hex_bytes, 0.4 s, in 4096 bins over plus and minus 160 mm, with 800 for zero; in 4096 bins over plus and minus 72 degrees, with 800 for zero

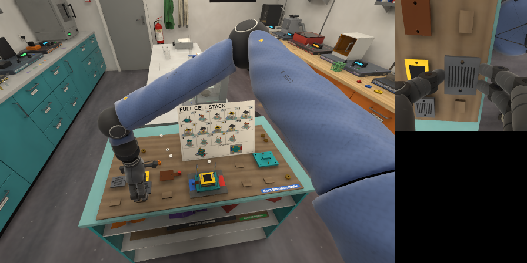R -235 654 366, -1 100 0, 15 0 -99, 51, tips 0 -37 176, 15 37 178, -15 37 178. Base. Head -4 42. Camera 755, 0 67 74, 100 0 0

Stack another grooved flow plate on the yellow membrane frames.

C7C7A167D800800800C2D800800800800800800800800800800800800800800
